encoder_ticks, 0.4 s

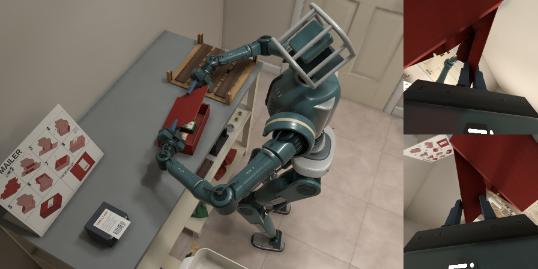R joints 51 44 -62 96 -41 38 -133, 493 -30 131, 14 98 -13, -59 -3 -80, 40. L joints 63 59 -77 88 -15 53 -142, 502 152 140, 12 -98 -13, 73 0 69, 9. Torso joints 369. Base. Camera 97 1081 1365, 19 -58 -79, -95 -30 0
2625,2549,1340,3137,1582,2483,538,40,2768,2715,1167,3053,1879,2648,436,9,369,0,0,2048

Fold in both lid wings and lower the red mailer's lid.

2620,2571,1349,3155,1607,2482,574,46,2760,2715,1166,3052,1887,2644,441,5,369,0,0,2048
